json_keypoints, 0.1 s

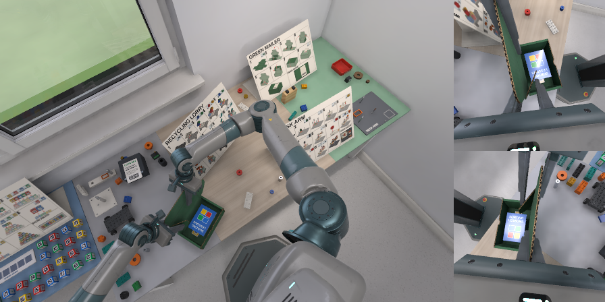R 519 -106 174, -10 37 -92, 99 5 -9, 2. L 501 -7 162, -10 -38 -92, -99 6 9, 30. Base. Camera 181 -47 1197, 29 -31 -91, -84 -54 -8
{"right": {"points": [531.3, -150.1, 284.6, 508.0, -106.4, 174.8, 530.3, -105.3, 172.8]}, "left": {"points": [513.1, 38.4, 272.3, 476.3, -5.3, 163.9, 525.8, -8.1, 159.6]}, "base": [0.0, 0.0, 0.000]}

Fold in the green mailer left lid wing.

{"right": {"points": [531.2, -150.1, 281.7, 509.9, -106.1, 171.7, 529.8, -105.1, 170.0]}, "left": {"points": [525.2, 27.0, 271.1, 491.8, -16.5, 162.5, 531.4, -20.3, 159.1]}, "base": [0.0, 0.0, -0.001]}
